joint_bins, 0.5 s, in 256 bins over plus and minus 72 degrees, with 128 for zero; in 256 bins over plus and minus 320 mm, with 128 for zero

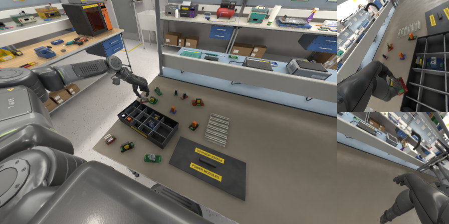R joints 137 84 -107 121 -105 95 -121, 380 -422 1174, 0 0 -100, 88 -48 0, 96, tips 15 -12 123, 21 106 124, 4 106 125, -13 107 122, -28 104 102. L joints 97 72 -107 86 124 -53 -55, 476 376 972, 0 -2 -100, -56 83 -2, 12, tips 15 -29 124, 15 -66 125, 7 -45 62, -10 -42 56, -22 -42 51. Torso joints 335. Base. Head 23 49. Camera 69 31 1423, 59 26 -76, 40 -92 -1

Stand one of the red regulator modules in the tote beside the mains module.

128 128 128 128 128 128 128 255 128 128 128 128 128 128 128 128 128 128 128 128 128 128 128 123 116 134 120 139 93 78 0 128 128 128 128 128 128 128 128 128 128 128 128 128 128 128 128 128 128 128 128 128
